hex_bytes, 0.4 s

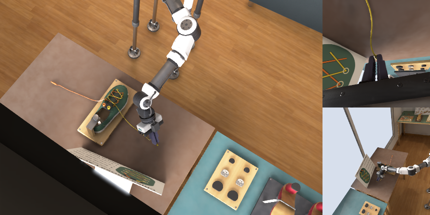R 96 1621 443, 29 78 -56, 73 20 66, 6. Base. Camera 1699, 7 93 35, 100 -8 0

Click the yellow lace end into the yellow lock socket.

87F7485227ECAAB27AFF5800800800
